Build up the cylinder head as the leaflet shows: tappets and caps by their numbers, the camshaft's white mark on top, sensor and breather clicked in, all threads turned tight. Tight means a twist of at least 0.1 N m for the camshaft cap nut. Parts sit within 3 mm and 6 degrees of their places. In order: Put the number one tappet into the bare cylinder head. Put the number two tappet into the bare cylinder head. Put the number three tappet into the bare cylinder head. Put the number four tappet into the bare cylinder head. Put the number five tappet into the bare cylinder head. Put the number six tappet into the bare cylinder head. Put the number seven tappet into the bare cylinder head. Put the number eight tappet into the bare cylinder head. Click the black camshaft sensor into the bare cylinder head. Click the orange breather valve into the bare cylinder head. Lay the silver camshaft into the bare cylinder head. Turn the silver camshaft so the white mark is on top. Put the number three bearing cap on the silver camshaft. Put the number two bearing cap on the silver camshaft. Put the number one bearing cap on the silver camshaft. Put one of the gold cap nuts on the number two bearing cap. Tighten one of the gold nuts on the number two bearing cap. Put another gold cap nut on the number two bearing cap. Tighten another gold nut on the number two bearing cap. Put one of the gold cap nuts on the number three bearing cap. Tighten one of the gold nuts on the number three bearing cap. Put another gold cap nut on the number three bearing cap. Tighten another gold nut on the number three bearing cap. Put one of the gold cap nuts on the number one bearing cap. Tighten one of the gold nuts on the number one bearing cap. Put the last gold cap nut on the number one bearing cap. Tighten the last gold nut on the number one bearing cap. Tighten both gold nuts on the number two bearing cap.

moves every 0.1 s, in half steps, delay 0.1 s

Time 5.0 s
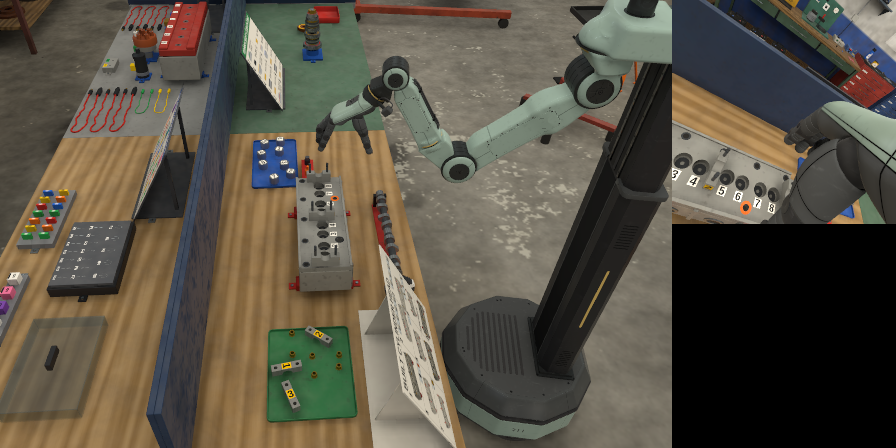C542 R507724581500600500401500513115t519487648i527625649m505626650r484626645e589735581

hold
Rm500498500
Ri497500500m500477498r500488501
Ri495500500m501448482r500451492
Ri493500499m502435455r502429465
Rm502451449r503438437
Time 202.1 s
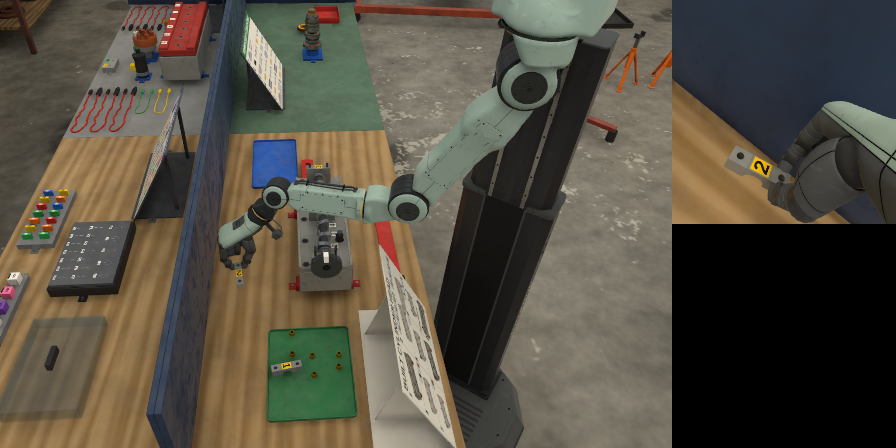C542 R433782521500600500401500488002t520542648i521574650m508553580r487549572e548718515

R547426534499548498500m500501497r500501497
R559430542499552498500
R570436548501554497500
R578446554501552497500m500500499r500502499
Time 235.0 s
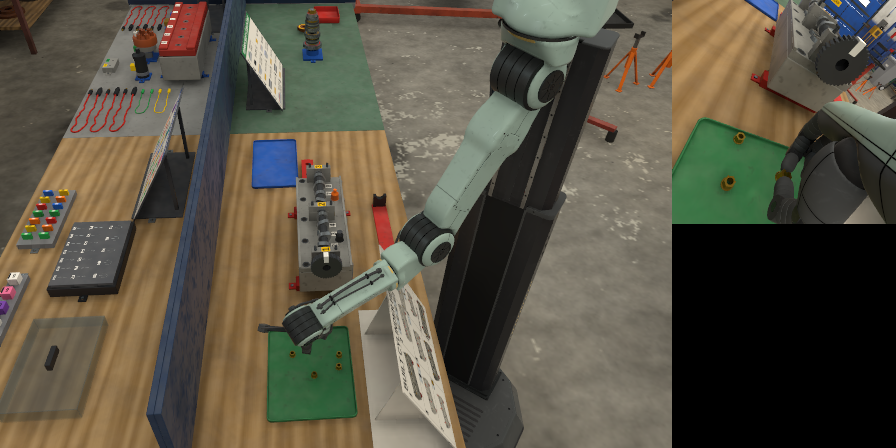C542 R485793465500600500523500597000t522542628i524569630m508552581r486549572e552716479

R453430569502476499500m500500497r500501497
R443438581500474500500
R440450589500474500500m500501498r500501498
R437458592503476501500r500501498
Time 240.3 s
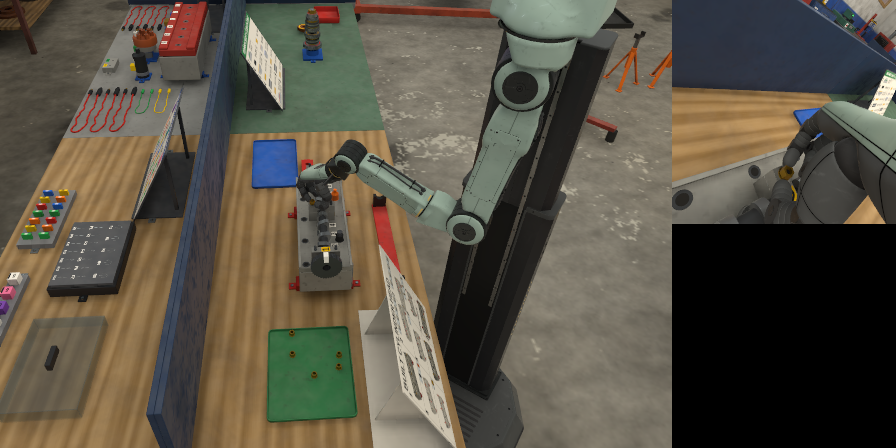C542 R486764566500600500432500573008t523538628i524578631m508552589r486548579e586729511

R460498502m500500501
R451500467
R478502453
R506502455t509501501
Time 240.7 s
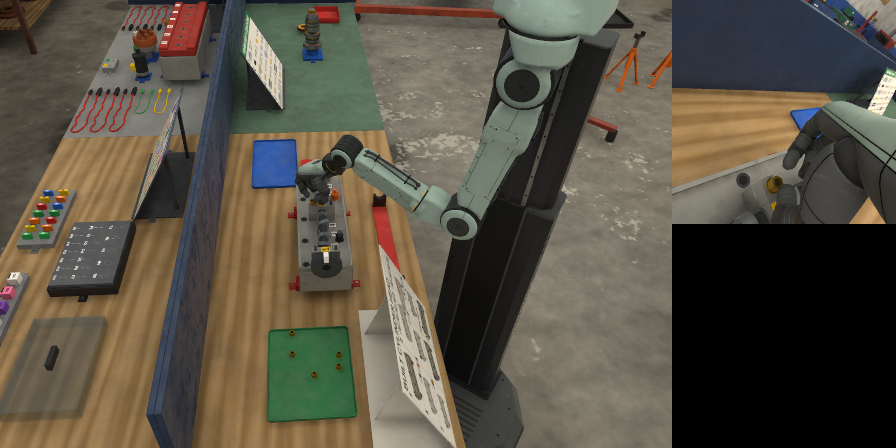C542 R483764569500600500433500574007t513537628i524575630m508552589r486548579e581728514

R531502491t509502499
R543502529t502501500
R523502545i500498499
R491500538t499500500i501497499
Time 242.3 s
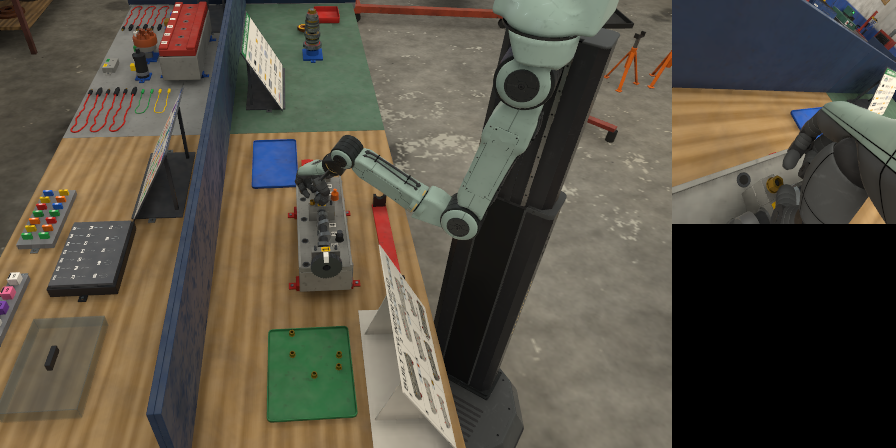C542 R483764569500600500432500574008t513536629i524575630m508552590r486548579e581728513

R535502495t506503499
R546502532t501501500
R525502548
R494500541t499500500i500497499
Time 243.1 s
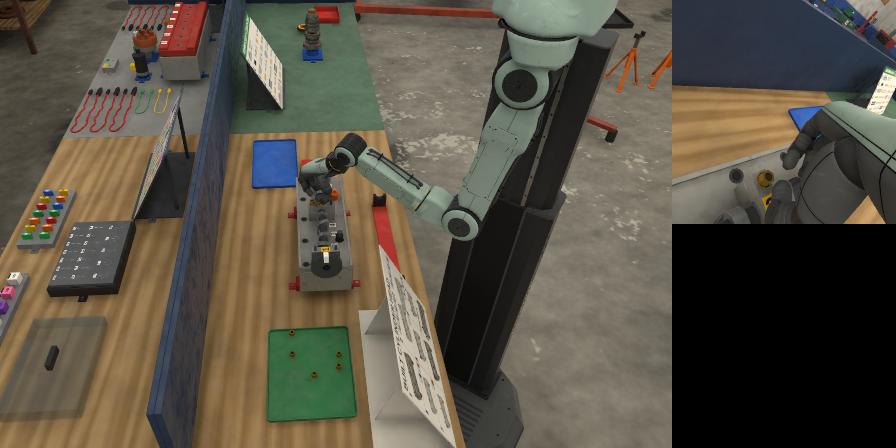C542 R485764572500600499432500574006t523538629i524575630m508552590r486548579e583729513

hold
hold
R475500480
R458500458
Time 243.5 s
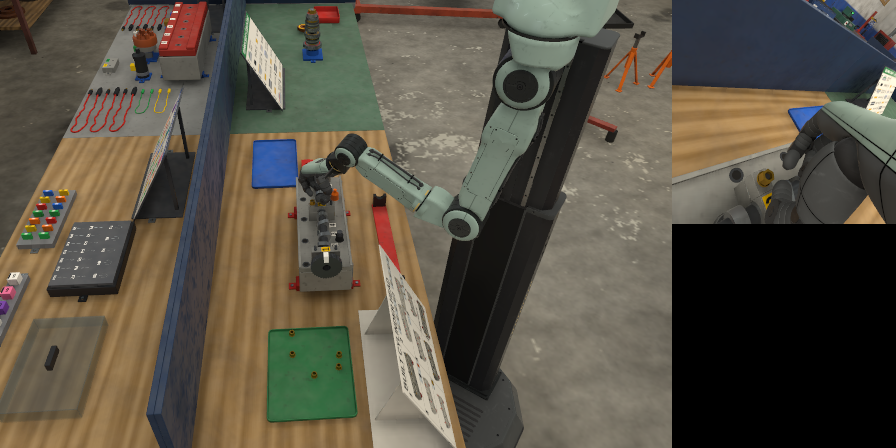C542 R486764572500600500432500574006t523538629i524575630m508552590r486548579e583729513

R479500450
R508500452t509501500
R530502484t511502500
R542502525t503501500
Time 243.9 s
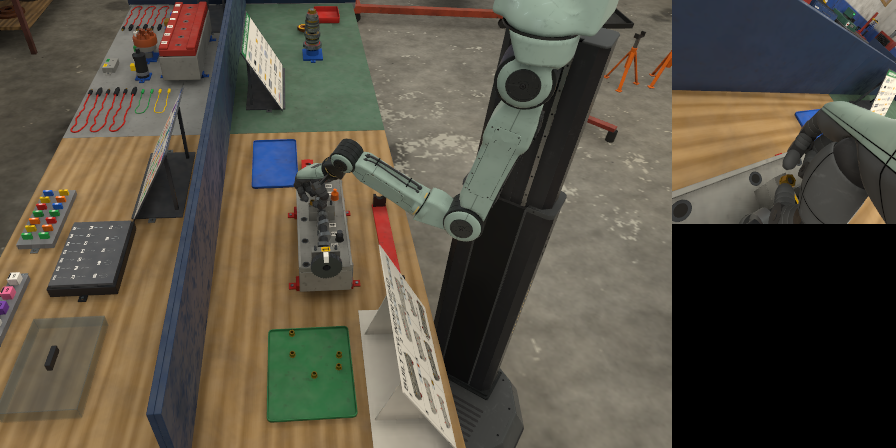C542 R483764564499600500432500574007t520537629i524575630m508552590r486548579e584729512

R522502547t501500500
R492502541
R462500506
R451500467t499500500
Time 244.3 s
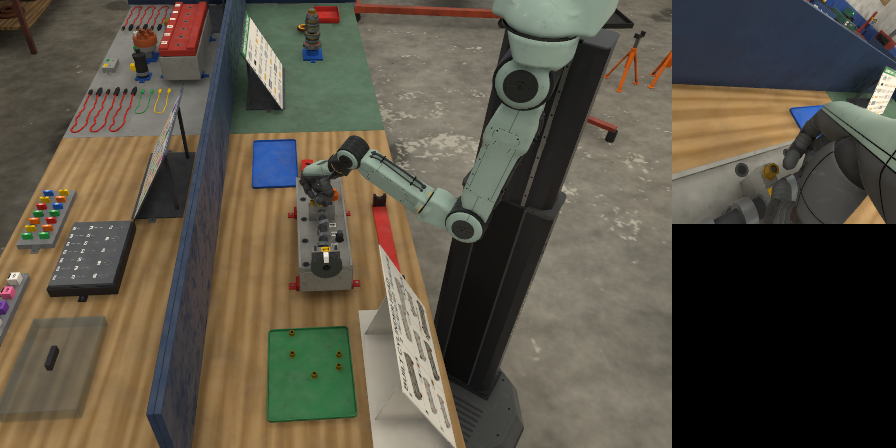C542 R486765571500600499432500574006t523538629i524575630m508552590r486548579e584729513

R477500451
R506500455
R535502495t506503499
R546502532t502501500
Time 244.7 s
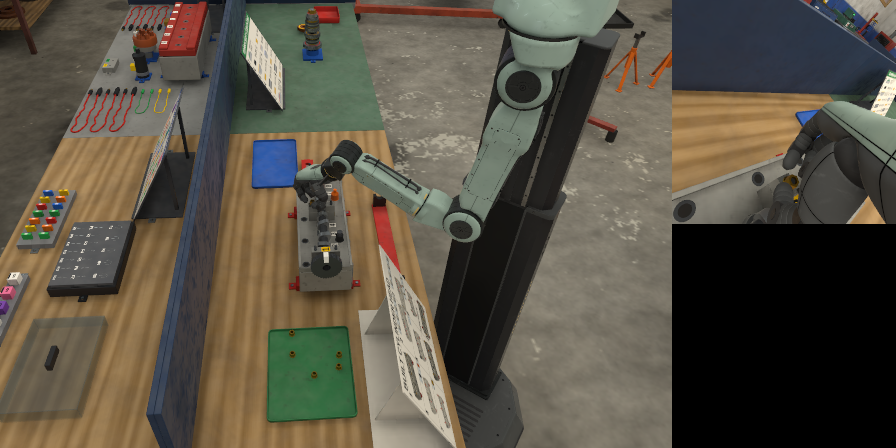C542 R483764564500600500432500574007t521537629i524575630m508552590r486548579e583729512

R525500548t501500500
R491500538t499500500
R460500502
R451500467
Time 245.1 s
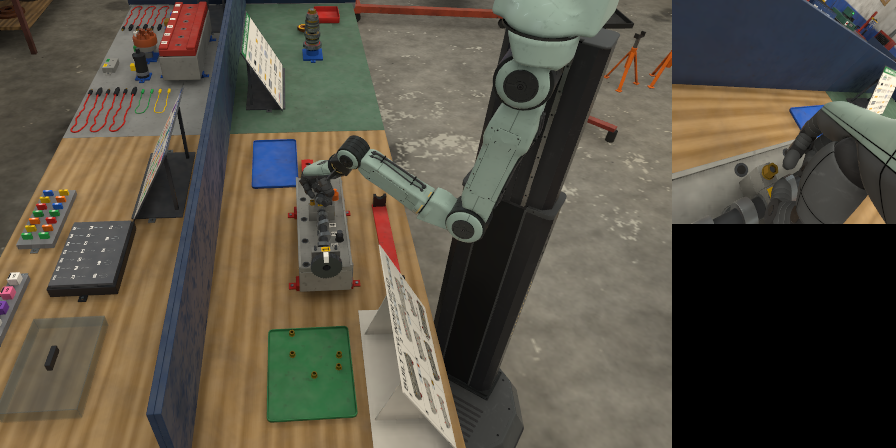C542 R486765571499600499432500574006t523538629i524575630m508552590r486548579e584729513

R478500453t502501500
R508500459
R535502495t506503499
R546502530t501501500
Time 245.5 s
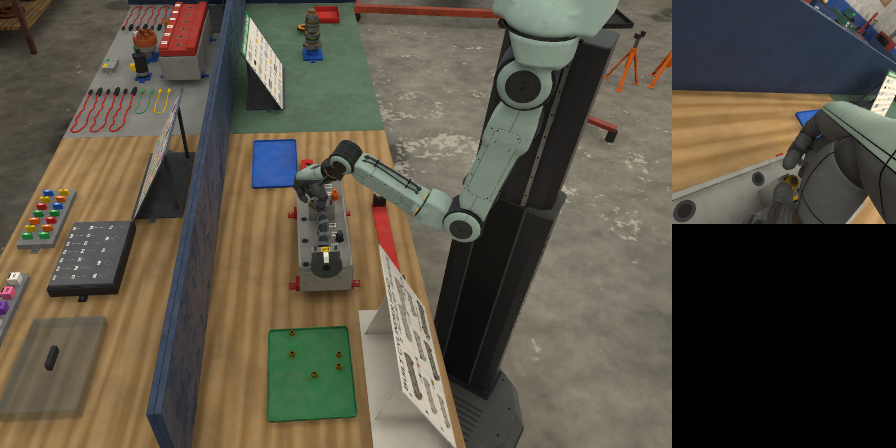C542 R483765564500600500432500574007t521537629i524575630m508552590r486548579e583729512

R525502548
R491500538t499500500
R460498502
R451500467
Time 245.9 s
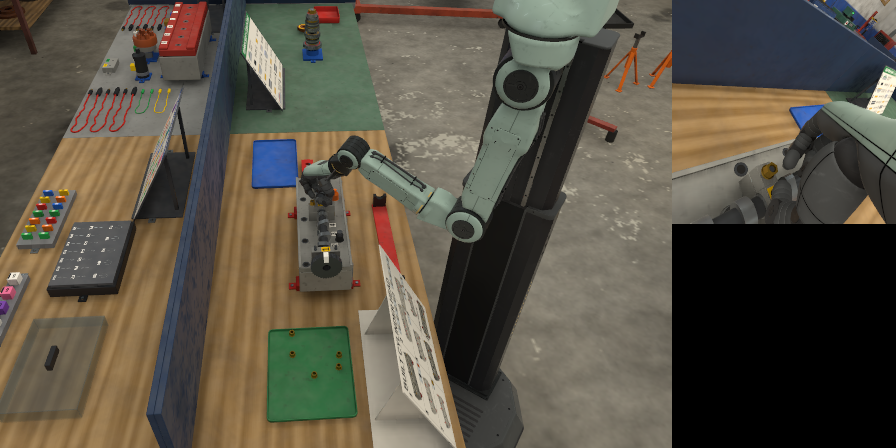C542 R486765571499600499432500574006t522538629i524575630m508552590r486548579e584729513

R478500453
R507500457
R535502495t506503498
R546502530t501501499
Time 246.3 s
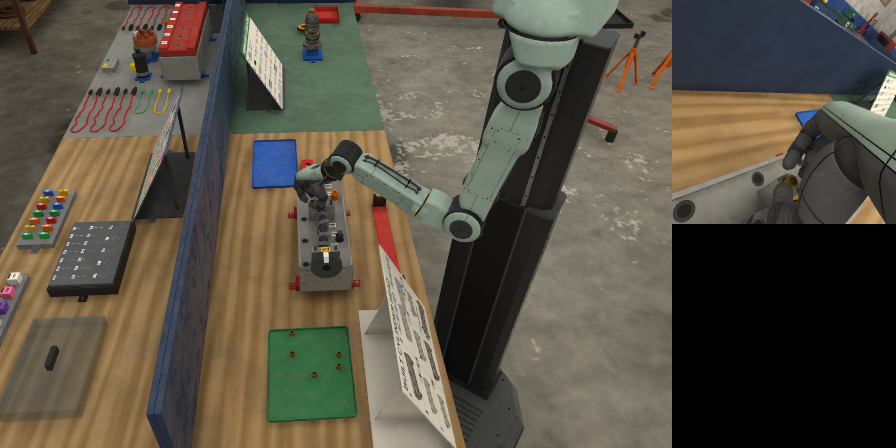C542 R483764564500600500432500574007t521537629i524575630m508552590r486548579e583729512

R524502546
R491500538
R460500502
R451502467
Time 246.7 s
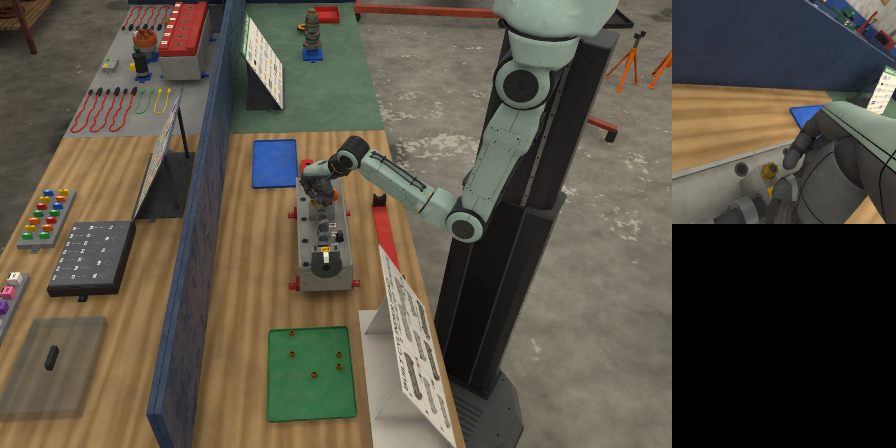C542 R486765571500600499432500574006t523538628i524575630m508552590r486548579e584729513

R478500453
R507500457
R532502494t508502499
R543502529t502500500
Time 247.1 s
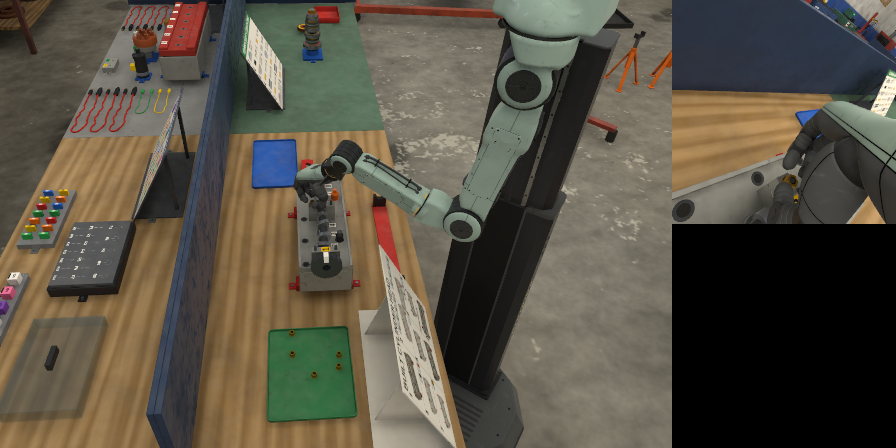C542 R483765564499600500432500574007t521538628i524575630m508552590r486548579e584729512

R526502546t500500501
R491500538t498500500
R460498502
R451500467
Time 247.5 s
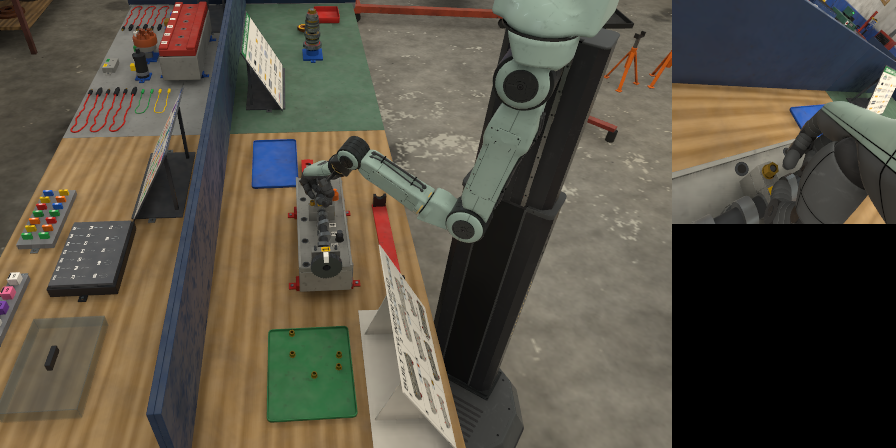C542 R486765571499600499432500574007t523538629i524575630m508552590r486548579e584729513

R478500453
R509500456
R534502494t507503499
R547502527t502501500
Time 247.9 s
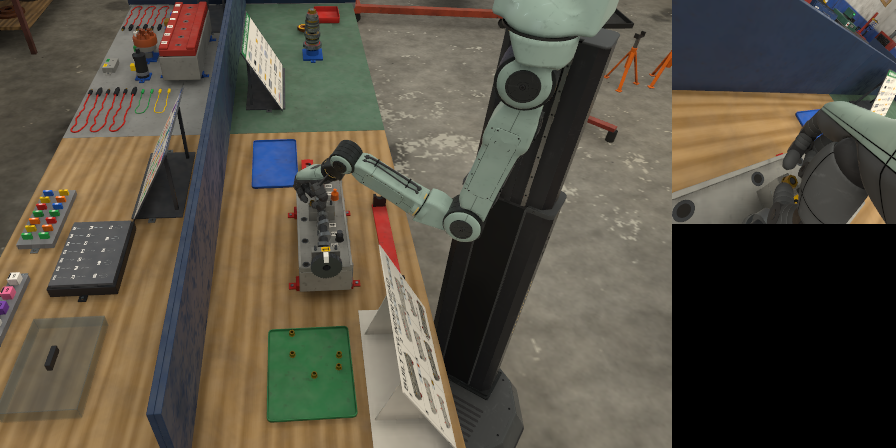C542 R483765564500600500432500574007t521537629i524575630m508552590r486548579e584729512

R540502532
Rt499500500
R504498500
hold
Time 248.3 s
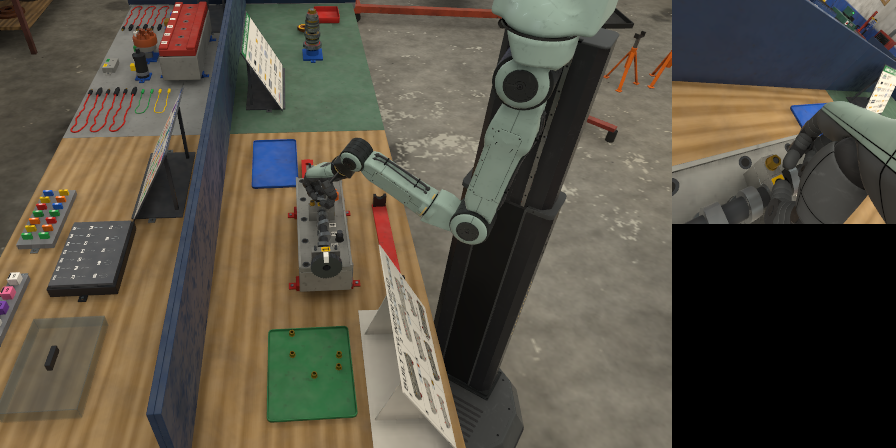C542 R489765568499600499432500574006t523538629i524575630m508552590r486548579e587729511

hold
hold
R487500518
R472500528
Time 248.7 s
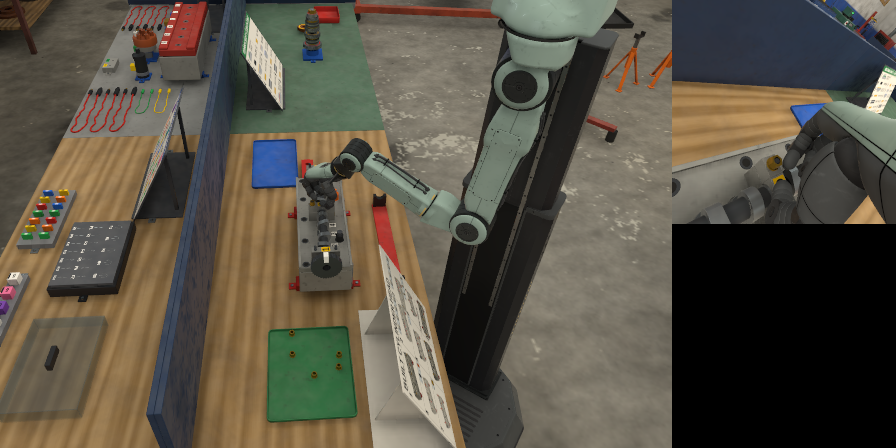C542 R489765568500600500432500574006t522538628i524575630m508552590r486548579e587729511

R456500502
R452500469
R480498454
R508500459t509504499
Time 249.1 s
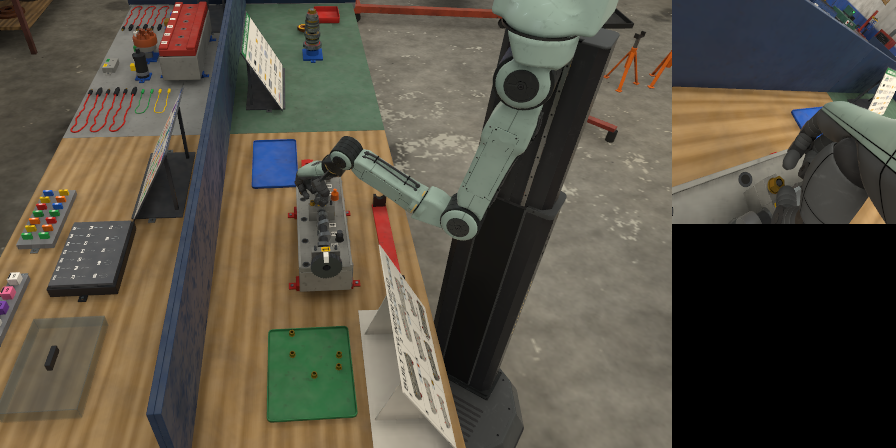C542 R482765569501600500432501574009t514535630i524575630m508552590r486548579e581728513

R535504495t505503499
R544502530t501501500
R524500546
R491500538
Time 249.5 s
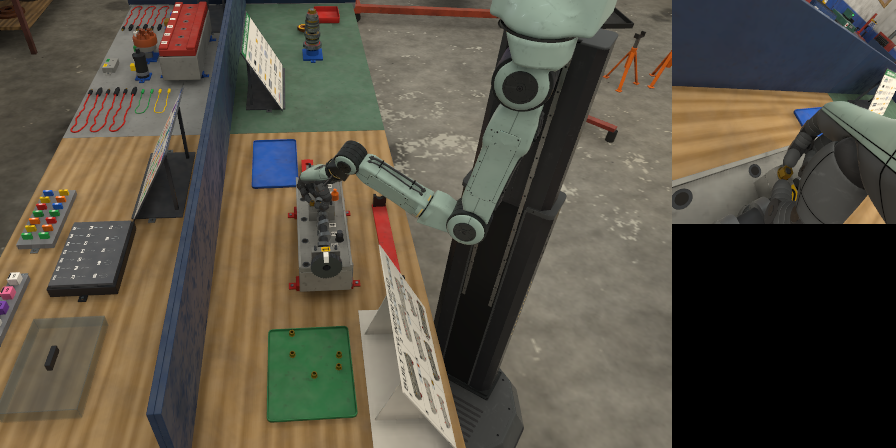C542 R486765566500600500432500573007t523538629i523577631m508552590r486548579e586729511

R462500502t499499500
R451500467
R478500453t502500500
R508500454t509502500
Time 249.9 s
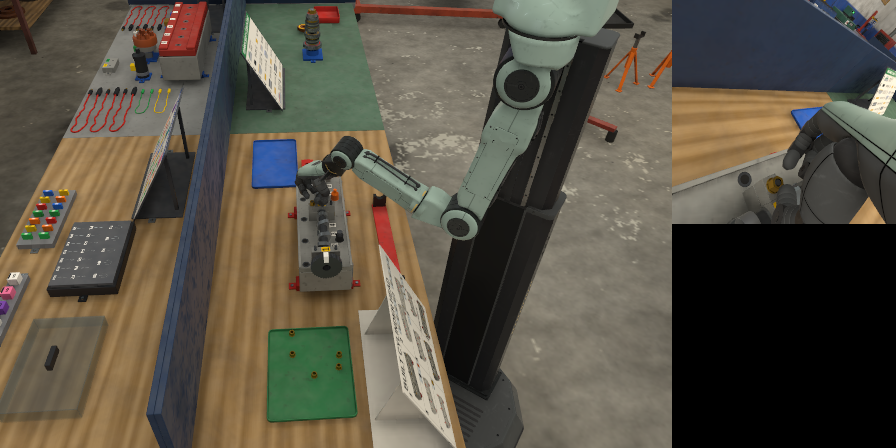C542 R482765569500600500433500574008t512537629i524575630m508552590r486548579e581728513

R532502490t509503499
R543502529t502501499
R525502550t501500500
R492500541
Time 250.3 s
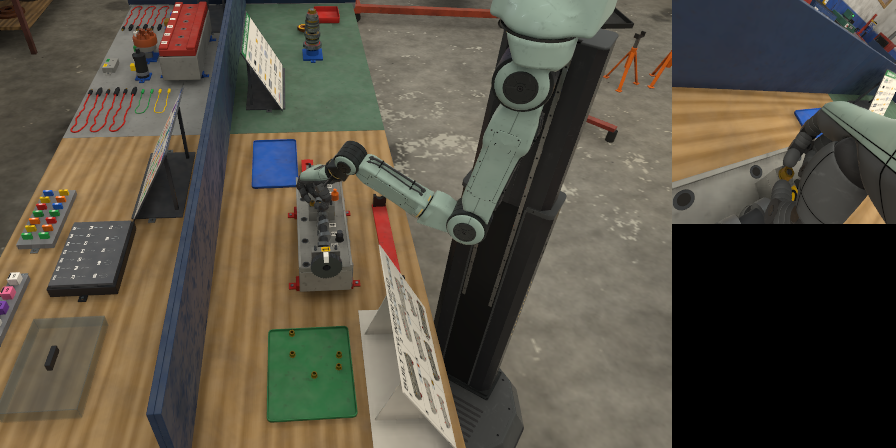C542 R486765566500600500432500573007t524538629i523577631m508552590r486548579e586729511

R463498503t499500500
R453500466
R477500451
R506500455
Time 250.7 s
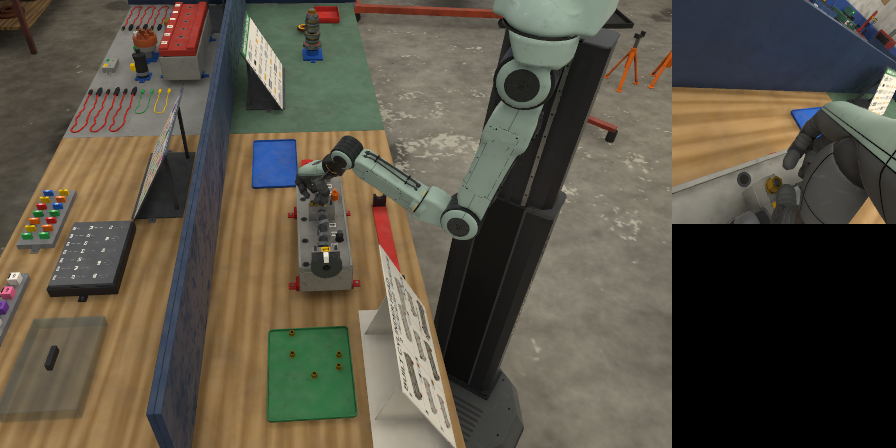C542 R483765569500600500433500574007t513537628i524575630m508552590r486548579e581728513

R533502492t509502499
R545502528t502501500
R527502550
R495502543t498500500
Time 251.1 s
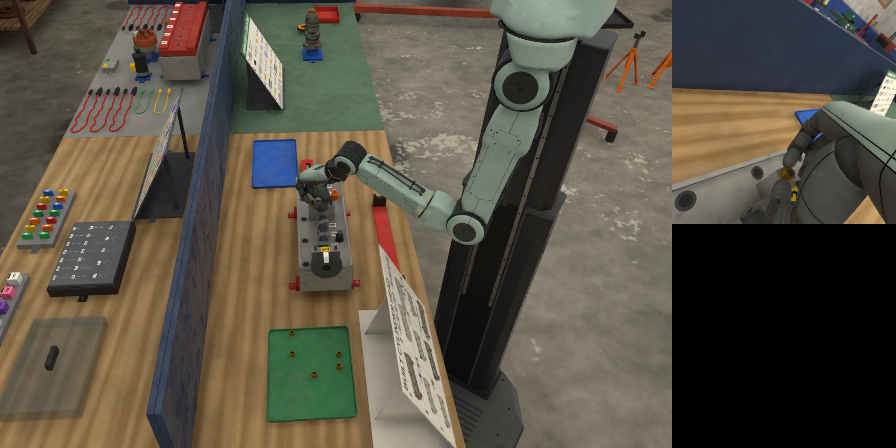C542 R486765566500600500432499573008t524538628i524577631m508552590r486548579e586729511

R463498503
R451500467
R477500451
R508502454t509501501
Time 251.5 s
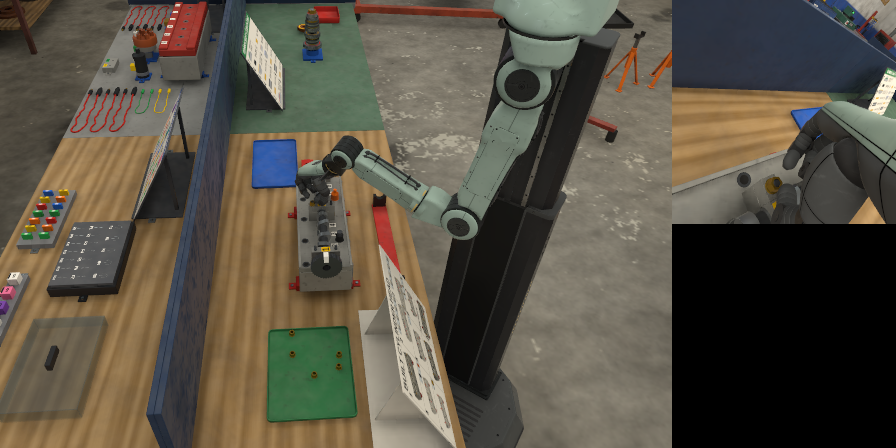C542 R482765569500600500433500574007t512537628i524575630m508552590r486548579e581728514

R530504478t515500501
R542502520t505500500
R521500545t501500500
R492500541
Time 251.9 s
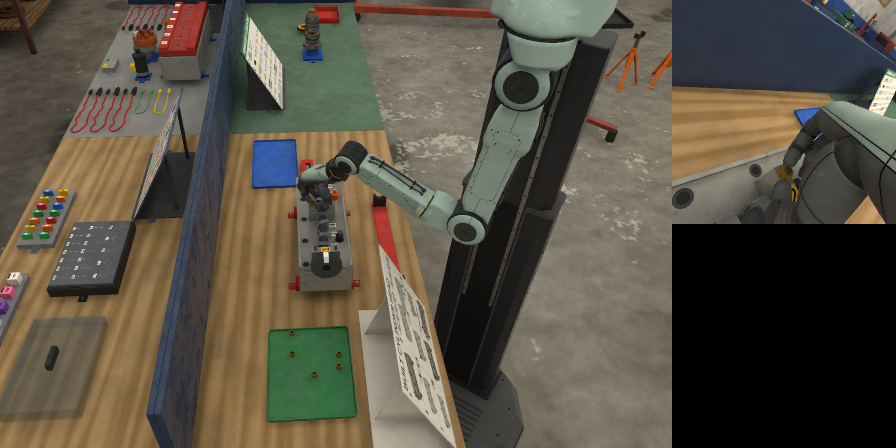C542 R486765566499600500432499573008t523538628i523578632m508552590r486548579e586729511

R462498506
R453500466
R479500450
R508502452t509502501
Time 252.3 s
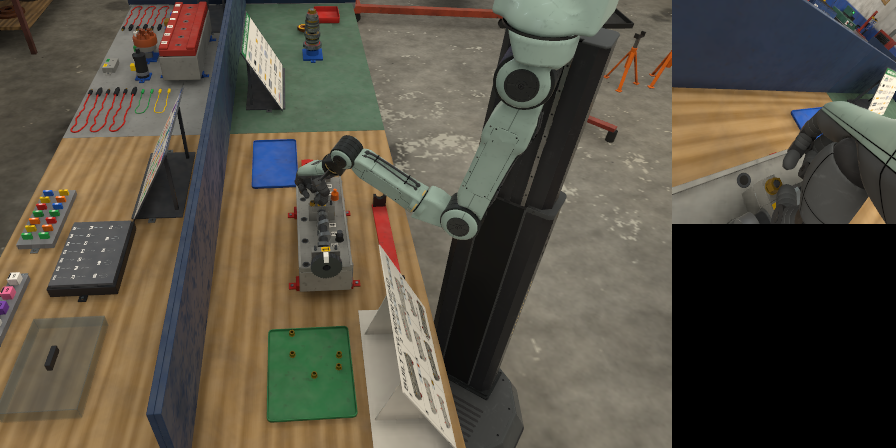C542 R482765569500600500432500574008t513537628i524575630m508552590r486548579e581728513

R530502482t511501500
R543502522t503501500
R528502534t501500500
R503502525500498500500
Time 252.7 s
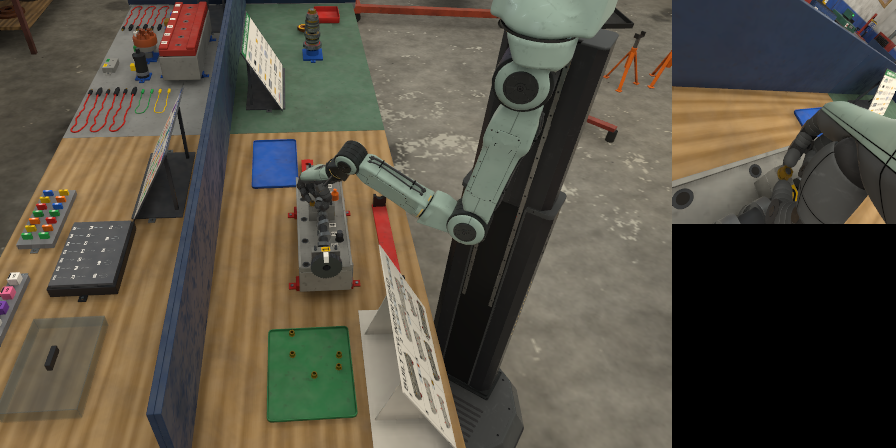C542 R486765566500600500432499573008t523538629i523578631m508552590r486548579e586729511

R482500505500488500500
R477502485500478500500
R484500487502474499500
R496498495500476500500
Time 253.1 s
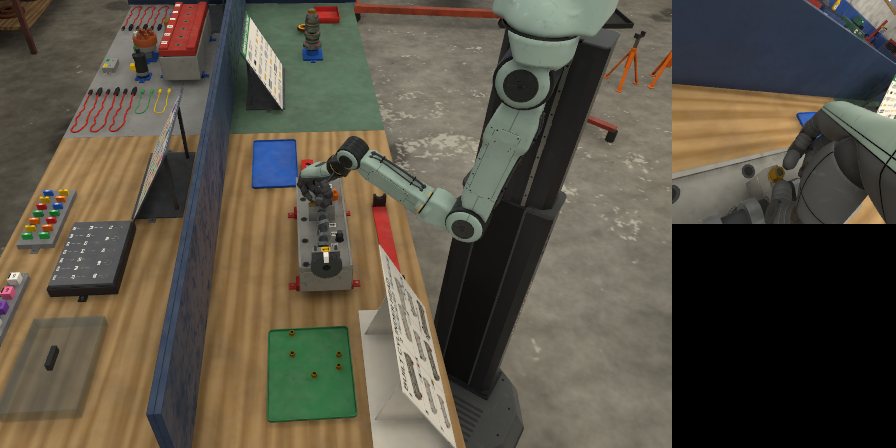C542 R485765568500600500426500567006t523538629i524575630m508552590r486548579e585729512

R503498501499486503500
hold
R500500500500498500500
hold
